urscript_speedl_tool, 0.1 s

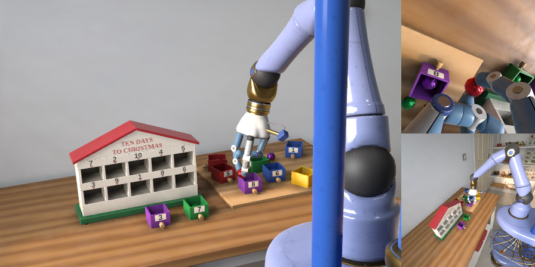R 90 583 1437, -22 97 -8, -93 -23 -28, 29, tips 0 28 102, 18 9 149, -17 9 150. Base. Camera 683, -2 32 95, 100 5 0

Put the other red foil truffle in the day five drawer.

speedl(in_tool([-0.270, 0.031, 0.034, -0.01, -0.20, 0.81]), a=5)
rq_move(209)
set_thumb([0.000, 0.000, 0.000])
set_index([0.000, 0.000, 0.000])
set_middle([0.000, 0.000, 0.000])
set_base([0.000, 0.000, 0.00])
